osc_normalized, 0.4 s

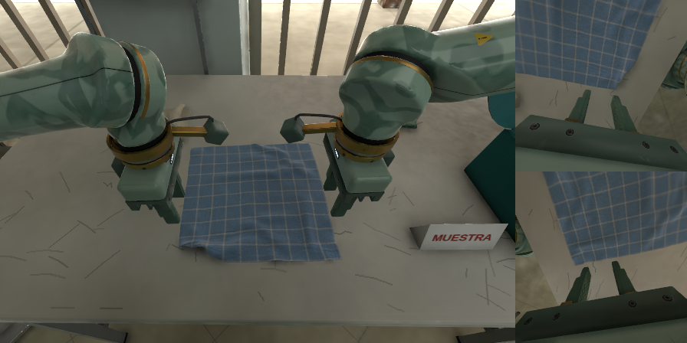R 436 -127 85, 2 0 -100, 100 6 2, 40. L 423 133 85, 0 0 -100, -100 -4 0, 38. Base. Head 0 50. Camera 214 0 415, 64 0 -77, 0 -100 0

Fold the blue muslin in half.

[0.336, 0.024, 0.014, 0.000, 0.023, 0.025, 0.28, 0.291, 0.031, 0.011, 0.000, 0.013, 0.032, 0.31, 0.000, 0.000, 0.000, 0.000, 0.000]
